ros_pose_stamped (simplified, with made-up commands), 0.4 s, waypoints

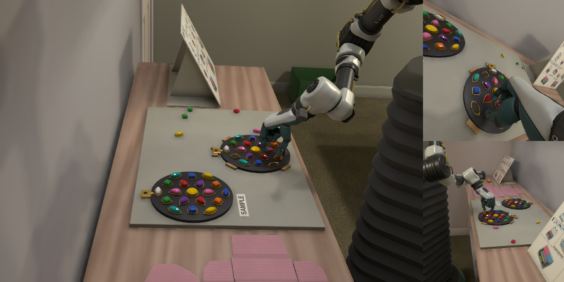R 135 -418 852, 0 0 -100, 10 -100 0, 14, tips 15 27 125, 15 67 126, 6 44 74, -10 40 66, -21 39 59. Base. Camera 1217 31 1510, -75 -45 -49, -55 83 6
pose: {position: {x: 0.1354, y: -0.4183, z: 0.8517}, orientation: {x: -0.999, y: -0.049, z: -0.001, w: 0.000}}
gripper: {position: 0.0138}
thumb: {thumb_x: 0.0153, thumb_y: 0.0268, thumb_z: 0.1246}
index: {index_x: 0.0151, index_y: 0.0674, index_z: 0.1256}
middle: {middle_x: 0.0059, middle_y: 0.0437, middle_z: 0.0740}
ring: {ring_x: -0.0098, ring_y: 0.0401, ring_z: 0.0659}
little: {little_x: -0.0215, little_y: 0.0393, little_z: 0.0594}
base: {forward: 0.0000, left: 0.0000, turn_left: 0.000}

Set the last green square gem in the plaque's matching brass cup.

pose: {position: {x: 0.2258, y: -0.5322, z: 0.8584}, orientation: {x: -0.998, y: 0.069, z: 0.000, w: 0.002}}
gripper: {position: 0.0148}
thumb: {thumb_x: 0.0153, thumb_y: 0.0258, thumb_z: 0.1246}
index: {index_x: 0.0150, index_y: 0.0669, index_z: 0.1252}
middle: {middle_x: 0.0058, middle_y: 0.0440, middle_z: 0.0744}
ring: {ring_x: -0.0099, ring_y: 0.0401, ring_z: 0.0660}
little: {little_x: -0.0216, little_y: 0.0393, little_z: 0.0589}
base: {forward: -0.0001, left: -0.0001, turn_left: 0.000}
